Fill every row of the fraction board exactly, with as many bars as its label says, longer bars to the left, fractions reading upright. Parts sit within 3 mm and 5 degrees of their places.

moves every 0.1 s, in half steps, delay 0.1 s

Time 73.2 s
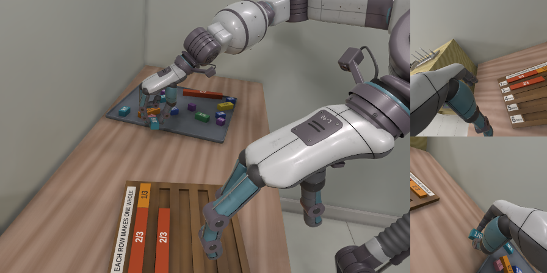C531 R477615453493600498405493470008t522539653i523580654m509555585e581534544 L526570320499600500595500532119t522514652i530370654m506370654e622550242

R528500387498512505500e455530456
R528498387498512505500m500501497e451532449
R528502387499512507500e449532443
R528504387499512507500e448534437
R527500385497512508500e446534429
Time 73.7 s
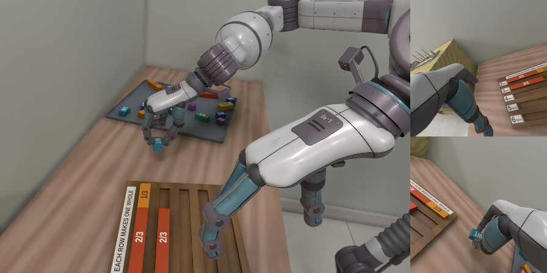C531 R484615425487599498403487480008t522539653i523579654m509556580e569542531 L526570320500600500595500532119t522514652i530370654m506370654e622551242

R528500387499512507500e447536422
R529502386499512507500e447538417
R528506392500510509500e451538413
R525518404499510507500e457540416
R519522423499508507500e470536428
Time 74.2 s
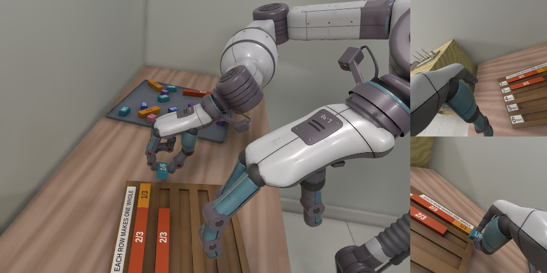C531 R491616398481598498402481490008t522539653i523579654m509556580e557551511 L526570320500600500595500532119t522514652i530370654m506370654e622550242

R516526443500506504500
R509518464
R505510484
hold
R500500500
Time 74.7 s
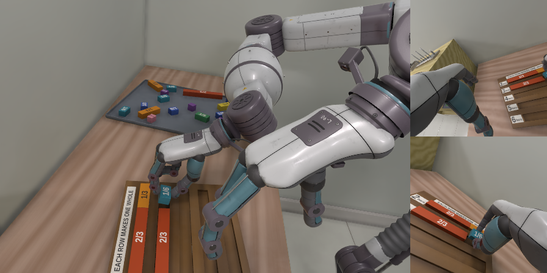C531 R493620387478598499403478493008t522539653i523579654m509556580e554555503 L526570320499600500595500532119t522514652i530370654m506370654e622550242

hold
R500502500
R500510500
R501518502
R501522502
R500518500
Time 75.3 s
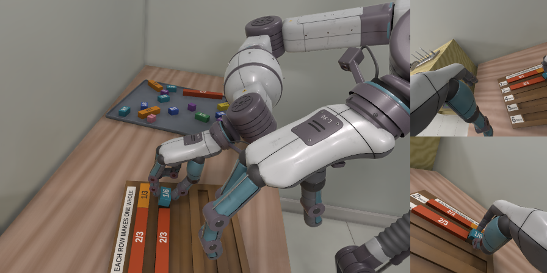C531 R494622387478598498403478493008t522539653i523579654m509556580e554557503 L526570320499600500595500532119t522514652i530370654m506370654e622550242

R499514498
R499510498
R502508499
R504504498
Re496496497
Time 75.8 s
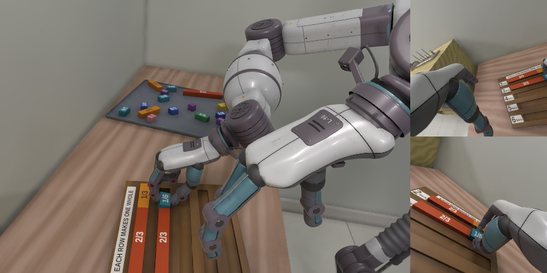C531 R494625387478598498403478493008t522539653i523579654m509556580e555559502 L526570320499600500595500532119t522514652i530370654m506370654e622550242

R502502499500500496500
R497502499501500488500
R493504499501500479500t501507498i501492498m500500499
R490504498502500477500t500502500i500497500
R492504497503500479500t500499500i500501500m500500501
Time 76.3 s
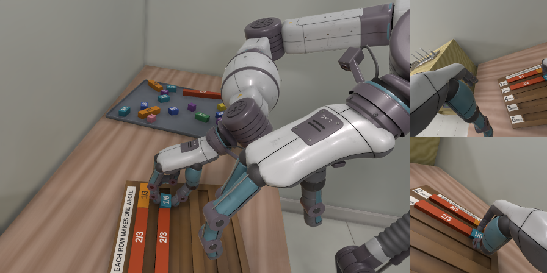C531 R493626387487599499401487493008t522539653i523579654m509556579e553556501 L526570320499600500595501532119t522514652i530370654m506370654e622550242

R495502498502500486500m500500501
Rt500499500
Rt500498500i500501500
R500500500
Rt501498500
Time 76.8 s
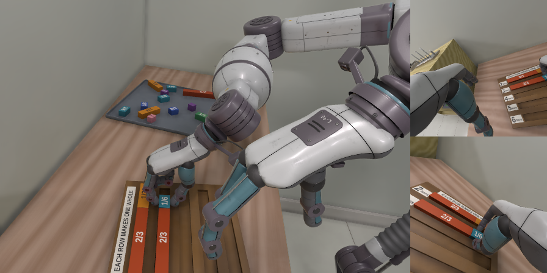C531 R493626386496600500400496493011t521537653i523582654m509556580e552556500 L526570320499600500595500532119t522514652i530370654m506370654e622550242

R500494500
R500480500i500499500e496486502
R497464508500502500500t500499500m500500501e496476509
R496448522500504500500t500498500i500501500m500499506e499470521
R496452545500508500500t499495500i499504500m500498509e509474536
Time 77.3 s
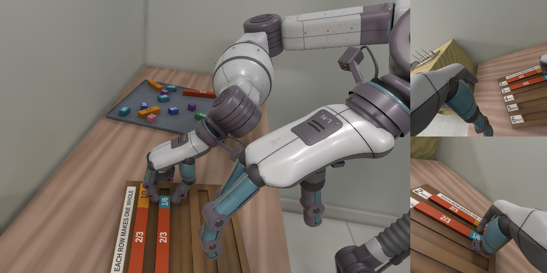C531 R493622387496600500400496494013t522535653i523581655m509556581e552552502 L526570320499600500595500532119t522514652i530370654m506370654e622551242

R493462566500512500500e517476547
R492480585500516500500m500501504e526482556
R488492600500518500500i500501500m500500503e533486564
R487500610500520500500m500500503e539488568
R486502613502522499500e540488565
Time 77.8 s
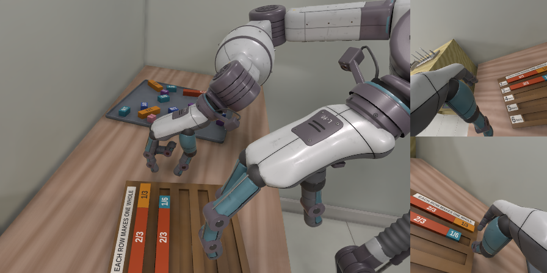C531 R491615407495600500400495506019t521531653i522586655m509554590e559547516 L526570320499600500595500532119t522514652i530370654m506370654e622551242

R485500611502522499500m500500502e541484562
R487500610500522500500e543486559
R487500610499520498500e545486558
R488500612499520498500e546488555
R488500612502520499500e542482551
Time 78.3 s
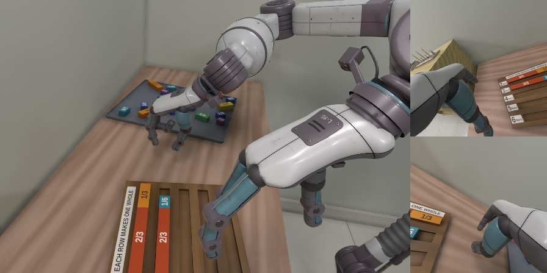C531 R487615434496600500403496524019t521531653i523586655m509554592e570544531 L526570320499600500595500532119t522514652i530370654m506370654e622550242

R488500612502522499500
R487498610500522500500
R488502612500522500500
R488500612500520500500e540480538
R487500610501520497500
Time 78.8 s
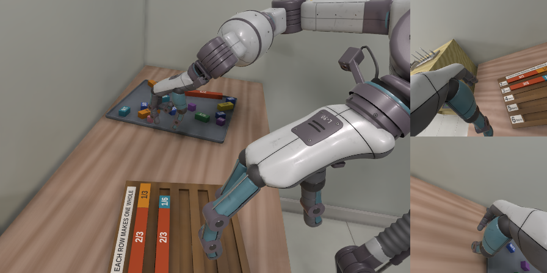C531 R484615462497600501409496542019t521531653i523586655m509554593e581540543 L526570320499600500595500532119t522514652i530370654m506370654e622550242

R485498611499522498500
R487502610499522498500
R488500612500522500500
R487498610500520500500e531482525
R488500612500520500500e530482523
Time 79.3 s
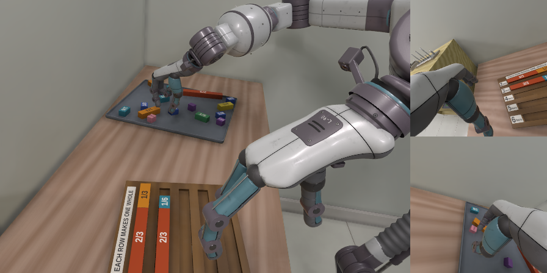C531 R480615490498600501418498558019t521531653i523586655m509554593e590537550 L526570320499600500595500532119t522514652i530370654m506370654e622550242

R488498612500520500500e525484519
R487504610500520500500e521490514
R488512612499522498500
R488520605499520498500
R488524596500518500500
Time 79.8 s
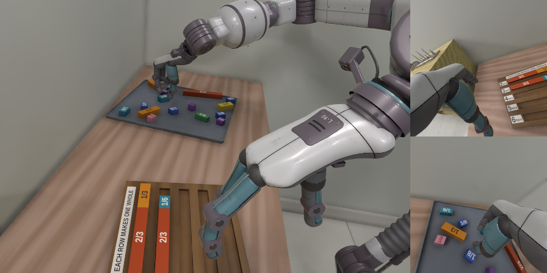C531 R477617518500600500430500571019t521531653i523586655m509554593e595534554 L526570320499600500595500532119t522514652i530370654m506370654e622550242

R492528576500514500500
R493528557500512500500
R495518534
R498508514
hold
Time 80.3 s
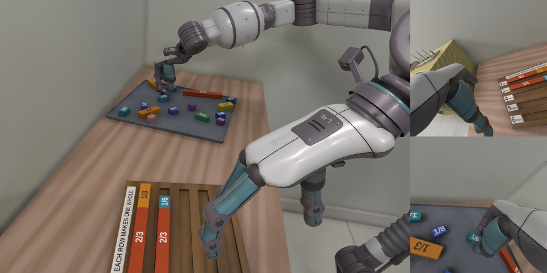C531 R475622533500600499437501578019t521531653i523586655m509554593e596536554 L526570320499600500595500532119t522514652i530370654m506370654e622550242

hold
R500500500
R500502500
R500512500
R500522500
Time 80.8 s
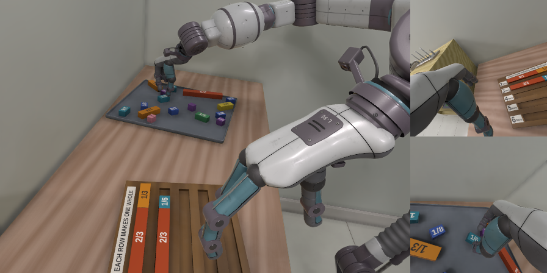C531 R475623533500600500437500578019t521531653i523586655m509554593e596536554 L526570320499600500595500532119t522514652i530370654m506370654e622550242

R500526500
R500522500i500499500
R500516500t500504500i500496500
R500512500
R500508500i500495500
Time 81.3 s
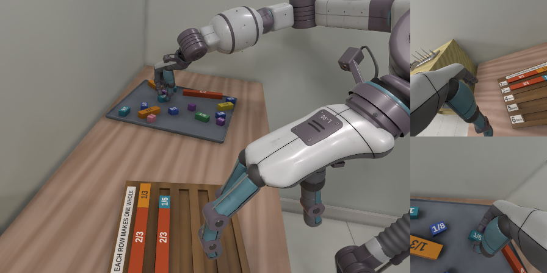C531 R475628533500600500437500578015t521533653i523583655m509554593e595538553 L526570320499600500595500532119t522514652i530370654m506370654e622550242

Rt500503500i500496500e495496498
R500502500
Rt500499500i500499500
Rt501505499i501493498m500500499
Rt501512497i502486496m500500496
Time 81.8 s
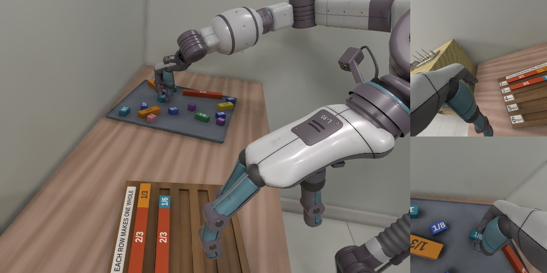C531 R475629533500600500437500578010t521536653i523579655m509554592e595537553 L526570320499600500595500532119t522514652i530370654m506370654e622550242

Rt502518495i503482494
R500492500i503484495m500500496
R500480500m500500496
R500462491t501515496i502485496m500500496
R502450474502496499500i502486496m500500496
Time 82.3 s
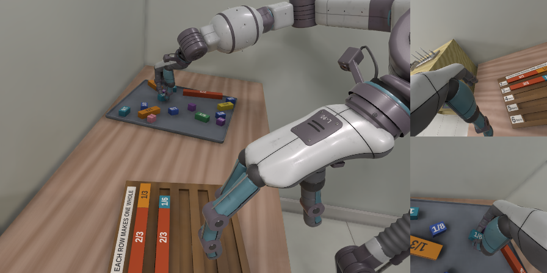C531 R475625533500600500437500578008t521537652i524577654m509554586e596536554 L526570320499600500595500532119t522514652i530370654m506370654e622550242

R507446452502490499500t502513497i502487496m500500496
R509454430500484500500t502511497i501489496m500500496
R512468409500482500500t502509498i501491497m500500496e492490497
R512484391500478500500t502508498i501492498m500501497
R512496379501476502500
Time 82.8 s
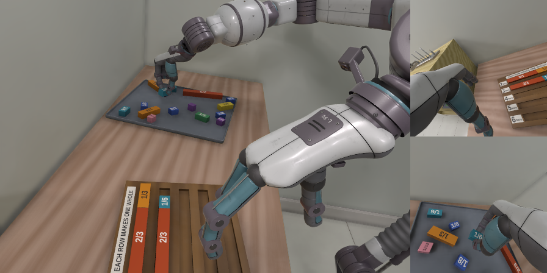C531 R478615514499600501427499569009t521537652i524577654m509555580e595534554 L527570320499600500595500532119t522514652i530370654m506370654e622550242

R514500378501474502500m500501499
R514500378501476502500e472510481
R514500378501476502500e465508475
R514502378501476502500t501507499i501492498
R516502377501474502500i501493498
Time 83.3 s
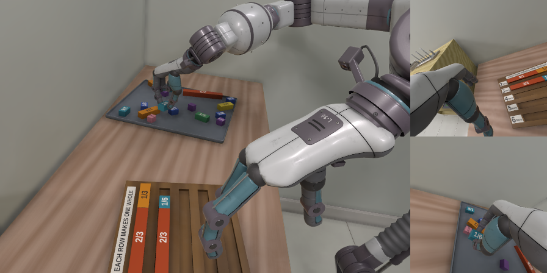C531 R481615484497600502415496552009t522537653i524577654m509556579e588537548 L526570320499600500595500532119t522514652i530370654m506370654e622550242

R516502377502474504500
R514500378502476504500t501506498i501494498e460518466
R514500378502476504500t501505499i500495499e456514462
R515500380500476504500e457512459
R516500377501474506500t501507498i501493498e458518457
